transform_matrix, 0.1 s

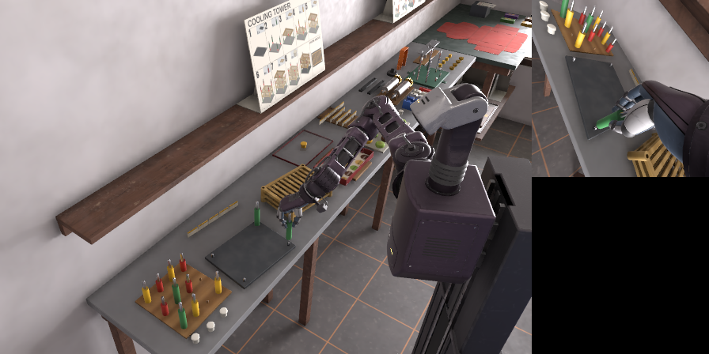R 372 -265 108, 1 0 -100, 100 4 1, 11, tips 12 26 105, 20 50 105, 5 49 105, -8 36 47, -18 35 43. Base. Camera 308 771 1090, 10 -78 -61, -99 -14 1
matrix: -0.036 0.999 0.007 0.372 0.999 0.036 0.001 -0.265 0.000 0.008 -1.000 0.108; gripper: 0.011; thumb: 0.012 0.026 0.105; index: 0.020 0.050 0.105; middle: 0.005 0.049 0.105; ring: -0.008 0.036 0.047; little: -0.018 0.035 0.043
base: 0.000 0.000 0.000

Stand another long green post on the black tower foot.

matrix: -0.034 0.999 0.004 0.370 0.999 0.034 0.000 -0.268 0.000 0.004 -1.000 0.097; gripper: 0.000; thumb: 0.013 0.038 0.101; index: 0.018 0.044 0.103; middle: 0.005 0.042 0.102
